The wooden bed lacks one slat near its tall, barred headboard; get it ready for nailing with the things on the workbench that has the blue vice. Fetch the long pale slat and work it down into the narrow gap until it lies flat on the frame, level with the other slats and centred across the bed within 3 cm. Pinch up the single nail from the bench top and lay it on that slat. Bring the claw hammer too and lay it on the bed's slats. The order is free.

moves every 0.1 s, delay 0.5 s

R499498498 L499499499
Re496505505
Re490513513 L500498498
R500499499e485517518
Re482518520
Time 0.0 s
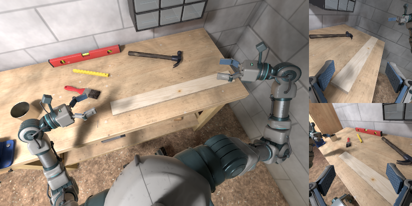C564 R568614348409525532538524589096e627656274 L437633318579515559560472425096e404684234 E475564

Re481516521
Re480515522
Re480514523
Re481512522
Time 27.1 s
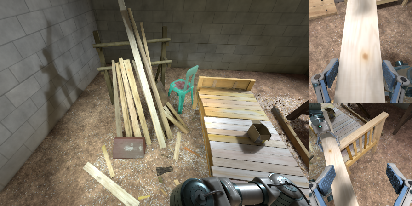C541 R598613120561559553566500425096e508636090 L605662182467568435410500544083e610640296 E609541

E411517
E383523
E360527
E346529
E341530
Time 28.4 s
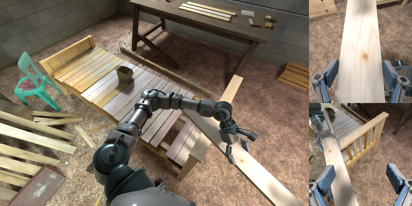C554 R642609273477559577596500528096e631632178 L588658305546568443422500437083e487635357 E544554

hold
hold
hold
L496499502500499500500
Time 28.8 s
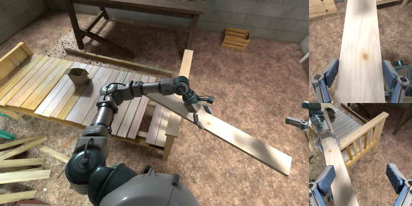C557 R624608314455559567583500555096e641631220 L563657328561568459444500417083e451634348 E526557

L493502505500497500500
L489506510500494500500
L485510515500491500500
L480514520500489500500
L476518525500487500500
L473521529500484500500
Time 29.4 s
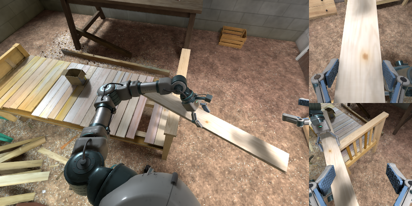C558 R623608315454559566583500556096e641631221 L561657329561568460446500416083e449634348 E526557

L471524532500483500500
L470524532500483500500
L470523533500482501500
L470520532500482501500
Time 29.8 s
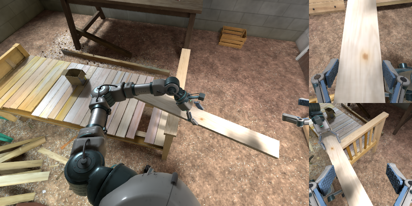C558 R623608315454559566583500556096e641631221 L556662336566568468457500410083e441636346 E526557

L470517532501483501500
L470514532501482500500
L470510532500482500500
L470506532500483500500
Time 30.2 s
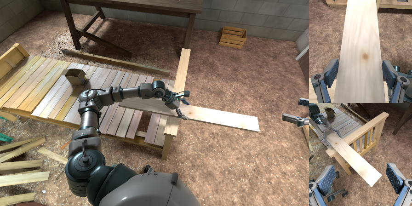C558 R623608315454559566583500556096e642631221 L543675351573568489486499401083e423640340 E526557

L469502532500483501500e486495494
L470500532500482500500e489495495
L470499532500482500500e491497495
L469499531500482500500e492498495
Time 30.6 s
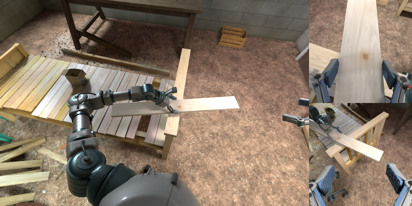C558 R623608315454559566583500556096e642631221 L532682364573568508511500401083e416641337 E526557

L469499531500482500500e494499496
L470499531500483500500e496500497
L470499531500483500500e497500498
L469499532500482500500e499501499
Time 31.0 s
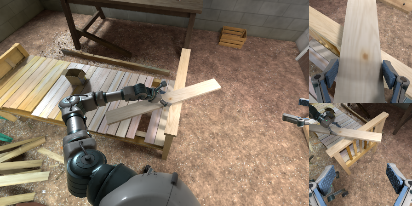C558 R623608315454559566583500556096e642631221 L520685378568568528538500408083e409639333 E526557

L470499531500482500500e501502500
L470498531500483500500e503502501
L470498531500483500500e505502503
L473499532500483500500e509504505
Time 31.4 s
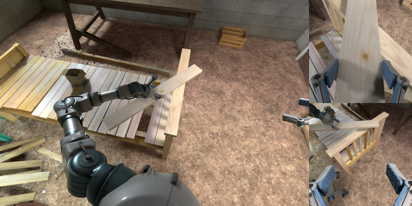C558 R623608315454559566583500556096e642631221 L507686392557568546562500422083e405639331 E526557

L479501533500484500500e515506508
L487502535500487500500e521507511
L495504536501489500500e528509514
L502505535501491500500e534509515
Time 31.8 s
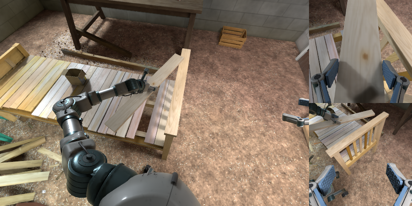C558 R623608315454559566583500556096e642631221 L494687407542568560582500442083e405640330 E526557

L508505533501494500500e537507515
L511503528501496500500
L512503521
L510501514500499500500
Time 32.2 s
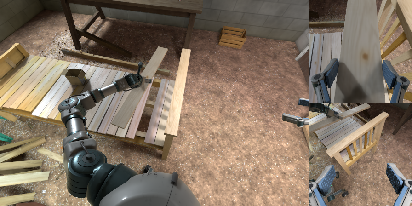C558 R623608315455559566583500556096e642631221 L485688422526569568593499464083e410642333 E526557

L506499508
L503497502
L502496499501500500500
L501496498
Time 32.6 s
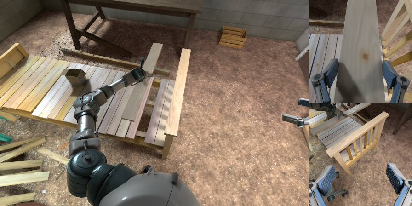C558 R623608315455559566583500556096e642631220 L486693437519568571597500475083e424645338 E526557

hold
hold
hold
hold
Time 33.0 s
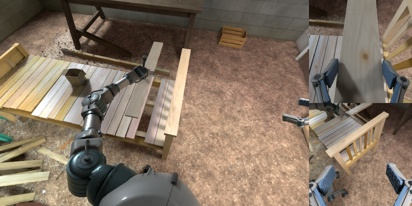C558 R623608315455559566583500556096e642631220 L489694442518569571597500476083e430645340 E526557

L500496498
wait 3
R499499498 L500497498
R499502498e500504503 L500500498e504505501
R500505498e500507503 L500504498500499500500e504510500
R500509499e500510503 L499508497e503514500
R500512499e501512502 L499510498e503517500
R499515498e501516502 L499514498e502520501
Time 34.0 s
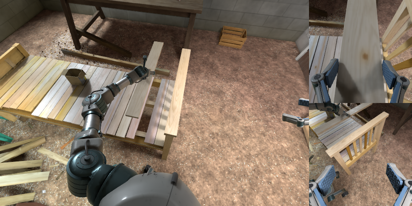C558 R623608315455559566583500556096e642631220 L489694442518568571597500476083e431645340 E526557

R499518498e501520503 L499517498e502523501
R500521498e501522503 L499519499e503525501
R500524499e501523501 L500522499e504527501
R499527499e501525500 L500525498e504528501
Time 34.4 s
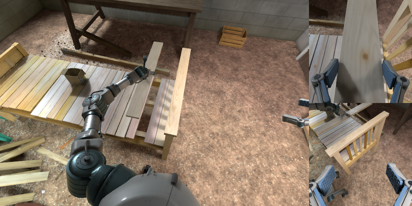C558 R623608314455559566583500556096e642630220 L489694441517568571597500477083e431646340 E526557

R499524498e501524502 L499522497e502526501
R500521498e501522503 L499519498e502524501
R500517498500500500500e501520504 L499516498e502522502
R500518498e501520504 L500518498e502523502
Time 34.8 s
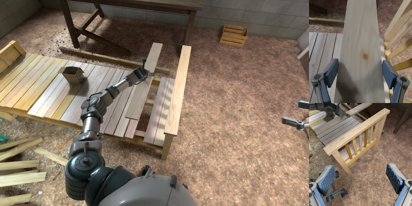C558 R622609312455559566583500556096e641630217 L488695439517569571597500477083e430648337 E526557

R500519499e502521504 L499518499500500500500e502523502
R499520499e502521504 L500517498e502523502
R499518499e502520504 L500516498e501522502
R499519498e502521504 L499518498e502523502
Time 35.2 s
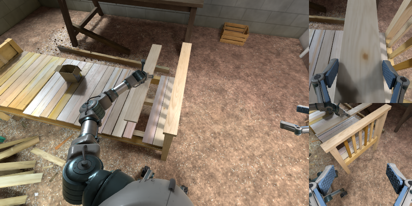C558 R620611309455559566583500556096e640631212 L486696435517568571597500477083e428650334 E526557

R499518498e502520504 L499516499e501522503
R500519499499500501500e502521504 L500517498e501523503
R500519499e502521504 L500517498e501524503
R500519498500500500500e502522504 L499518498500500500500e501524503
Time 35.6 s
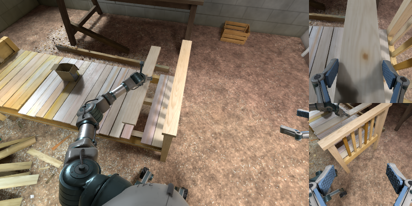C558 R618611304455560566583500556096e639631208 L484697431517569571597500477083e425651330 E526557

R499518498e502522504 L499517499e501523503
R499518498e502522504 L499517499500500500500e501523503
R500519499e502521504 L500517498e501524503
R500519499e503521504 L500517498e501524503
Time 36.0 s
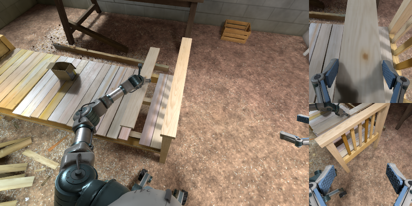C558 R616611299454560566583501556096e637631203 L482697426517569571597500477083e422652325 E526557

R500520499e502522503 L499519499e501524503
R499520498e502522503 L499518499e501524503
R499519498e503521504 L499517499e501524503
R500518498e503521505 L500516498e501524504
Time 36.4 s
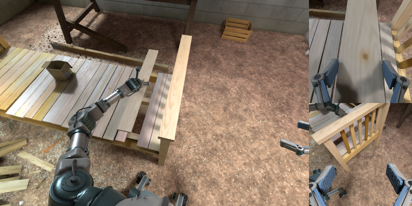C558 R613610293454560566583501556096e635630197 L479697419517569570597500477083e418653320 E526557

R500520499e503522504 L500518498e501524504
R500519499e503522504 L499517499e501524504
R500518498e503521504 L499518499e501525503
R499518498e503521504 L500516498e501524504
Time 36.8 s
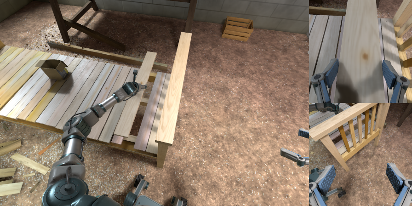C558 R609610285454560566583501556096e633629189 L475696411517569570597500477083e413654313 E526557

R499519498e503521504 L500516498500500500500e501524504
R500518498e503521504 L500516499e501524504
R500518498e503521504 L499517499e501525503
R499519499e503521503 L499517499e501525503
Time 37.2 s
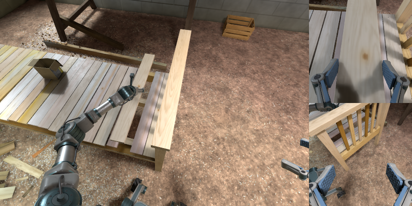C558 R605608277454560566583501556096e630628181 L471695403517569570597500477083e408653305 E526557

R499519498e503521503 L499517499e501525503
R500518498e503521503 L500516499e501525503
R500518498e503520503 L500516499e501525503
R499517498e503520503 L500515499e501525503
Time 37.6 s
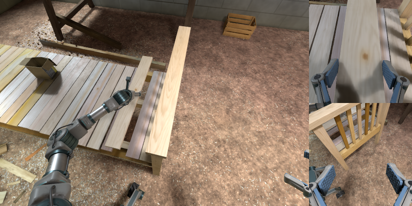C558 R600606266454560566583501556096e626626170 L466692392517570570597500477083e402654296 E526557

R499518498e503520503 L499515499501500500500e501525503
R499517498e503520502 L500513499e501525503
R499514497e503519504 L500511499e501524504
R499510497e503517505 L500507500e501522504
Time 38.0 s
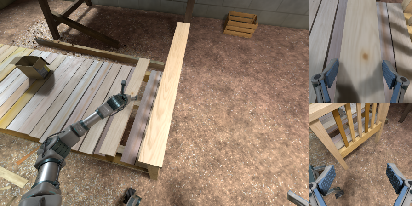C558 R596603258454560566583501556096e623622161 L462690384517570570597500477083e397652288 E526557

R500507497501500500500e502512503 L499504500501500499500e502517502
R499503497 Le504512500
L500497499
L500498498
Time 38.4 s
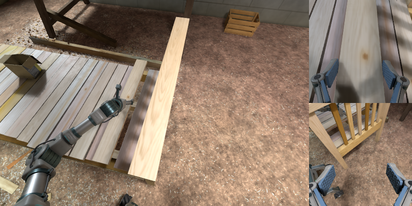C558 R591599247454560566583501556096e619617150 L457685373517569570597500477083e391650278 E526557

R500500499500500500500
hold
R500500498
hold
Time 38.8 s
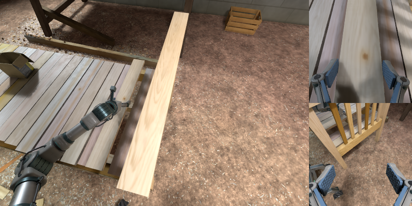C558 R587593240455559566583500556096e617613143 L453678367517568571597499477083e387648272 E526557

L500500499501500500500
L500502499
L500508499
L500513499
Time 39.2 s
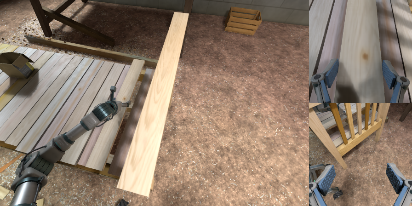C558 R587593240455559566583500556096e617613143 L454679367517568571597500477083e388648272 E526557

L500517499
L500518499500501500500
L500516498
L499513498
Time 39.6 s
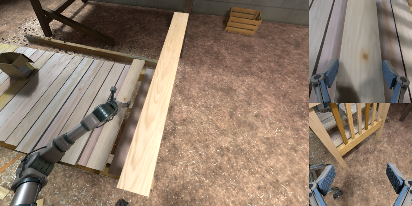C558 R587593240455559566583500556096e617613143 L454680367517568571597500477083e388649272 E526557

L499509499
L499507499
L500505499
L500504499
